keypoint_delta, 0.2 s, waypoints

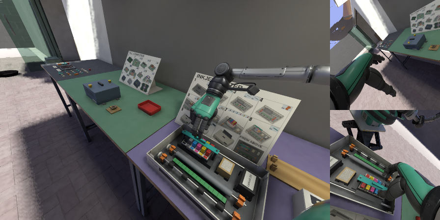R 162 306 327, 3 100 -3, -70 0 -71, 46, tips 15 16 125, 24 78 125, 6 78 125, -10 40 66, -21 40 59. L -519 64 205, -12 94 32, 32 34 -89, 96, tips 15 12 123, 21 -106 124, 4 -106 125, -13 -107 122, -28 -104 102. Base. Camera 439, 3 56 83, 100 -6 0

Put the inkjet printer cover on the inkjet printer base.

R500495501521500518479499476t500484500i500516500m500515500r500500500l500500500 L500500500 B500500500
